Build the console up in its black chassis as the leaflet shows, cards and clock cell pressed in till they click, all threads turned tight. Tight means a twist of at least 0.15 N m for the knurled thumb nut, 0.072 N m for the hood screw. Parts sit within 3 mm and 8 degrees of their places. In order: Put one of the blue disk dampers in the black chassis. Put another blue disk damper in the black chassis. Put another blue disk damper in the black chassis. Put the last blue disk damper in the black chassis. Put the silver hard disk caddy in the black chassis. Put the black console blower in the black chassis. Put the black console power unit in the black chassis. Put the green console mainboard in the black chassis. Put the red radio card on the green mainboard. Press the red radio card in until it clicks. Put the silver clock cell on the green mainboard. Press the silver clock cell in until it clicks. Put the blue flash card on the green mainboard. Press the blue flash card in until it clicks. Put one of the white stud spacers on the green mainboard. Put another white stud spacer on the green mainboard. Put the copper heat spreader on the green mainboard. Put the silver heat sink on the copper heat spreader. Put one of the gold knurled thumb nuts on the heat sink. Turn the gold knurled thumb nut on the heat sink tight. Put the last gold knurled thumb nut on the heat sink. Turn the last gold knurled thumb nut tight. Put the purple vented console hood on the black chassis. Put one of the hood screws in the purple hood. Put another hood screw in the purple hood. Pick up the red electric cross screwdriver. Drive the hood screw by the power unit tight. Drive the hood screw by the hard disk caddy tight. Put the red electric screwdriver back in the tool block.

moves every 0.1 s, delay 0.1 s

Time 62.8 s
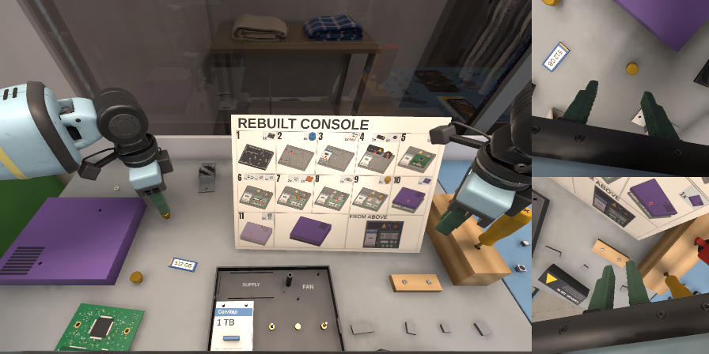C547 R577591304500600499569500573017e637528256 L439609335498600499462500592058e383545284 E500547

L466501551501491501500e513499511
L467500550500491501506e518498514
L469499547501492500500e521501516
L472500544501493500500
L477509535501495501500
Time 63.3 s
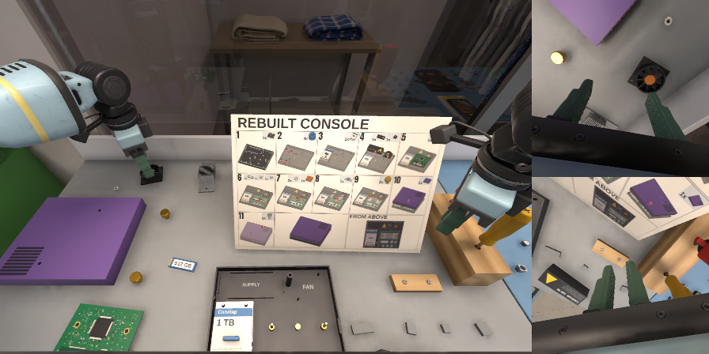C547 R577591303500600499569500573017e637528256 L421608361499600499448501585071e390546290 E500548

L484521525501496501500
L492525515
L498524506500499501503
L501517501
hold
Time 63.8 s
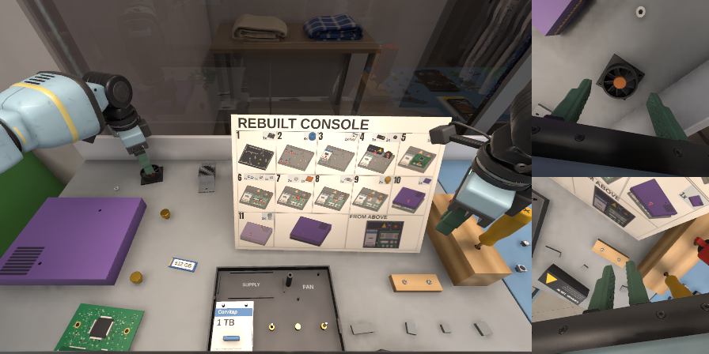C547 R577591303500600499569500573017e637527256 L415619370499600498444501583074e401552296 E500547

L501501500501500500500
L501500500
hold
hold
L500509500
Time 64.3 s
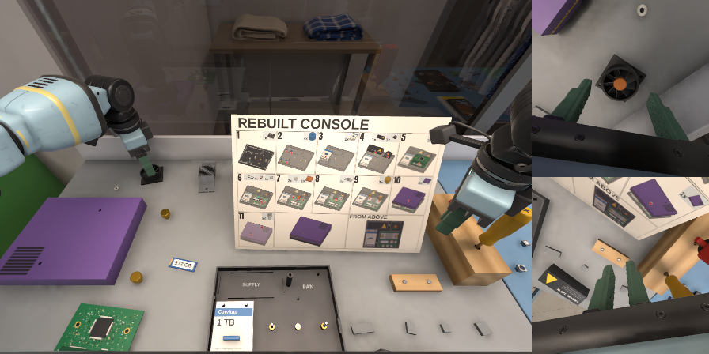C547 R577591304500600499569500573017e637527256 L415619370498600499443500582074e401553296 E500547

L500517500
L500521500
L500519500
L500512500
hold
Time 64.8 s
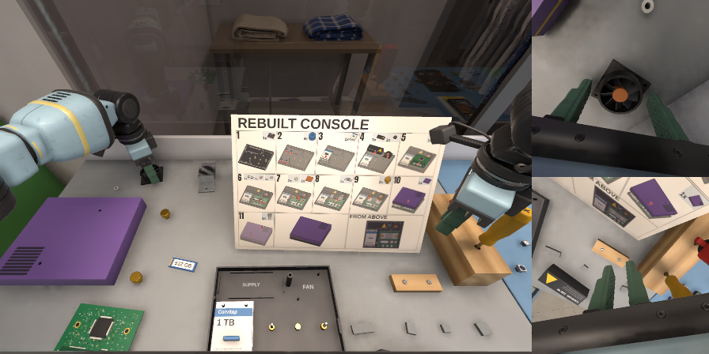C547 R577591303500600499569500573017e637527256 L415628370498600499444500583074e403557296 E500547

hold
L500500500500500500470
hold
hold
hold
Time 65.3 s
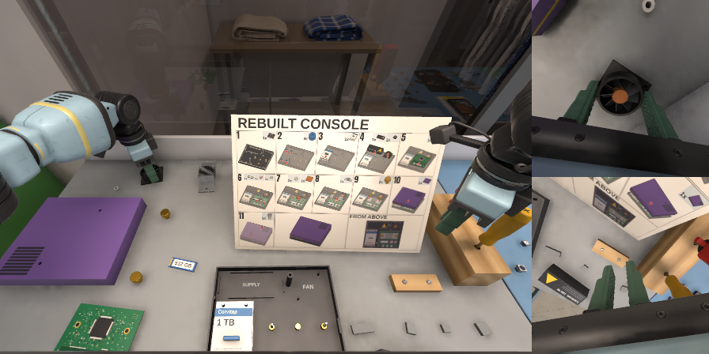C547 R577591304500600499569500573017e637527256 L415628370498600499444500583055e403558296 E500547

hold
hold
L500491500
L501480498e493486499
L508466492500497500500
R500500500 L516459483500494500500
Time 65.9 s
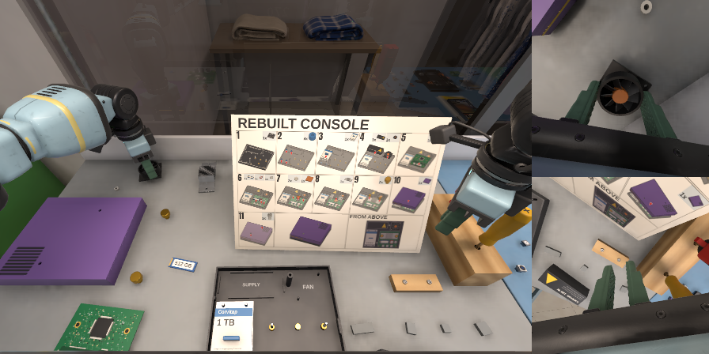C547 R577591304500600499569500573017e637528256 L416623370498600499443499582055e402555296 E500548

L527467472500491500500
L536481463499487499500
L540493458499485499500e484492490
L542497456499485500500e489493493
L543500456499485500500e494497496
